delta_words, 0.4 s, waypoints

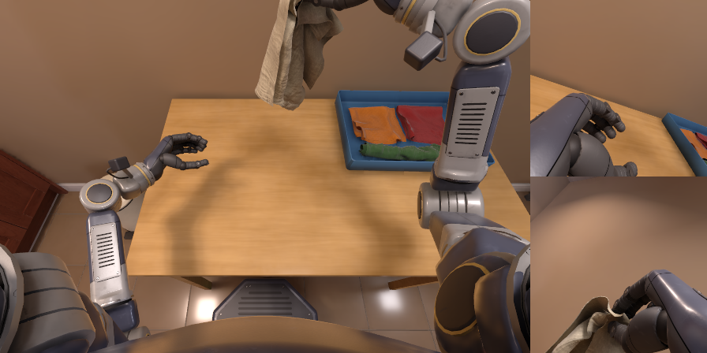R 62 163 414, -68 53 51, -43 -85 32, 0, tips 15 42 123, 20 57 125, 4 55 124, -13 51 122, -27 53 109. L -161 490 354, 91 37 21, 18 10 -98, 40, tips 15 -19 124, 21 -75 126, 4 -74 125, -13 -74 122, -28 -77 109. Base. Head 0 60. Camera 1520, 0 87 50, 100 0 0

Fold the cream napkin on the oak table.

R up 45 near 42 tipaway 2 ccw 2 tipleft 3t503522490i500485494m501495497r500500500l500500500 L right 0t500500500m500501500r500500500l500500500
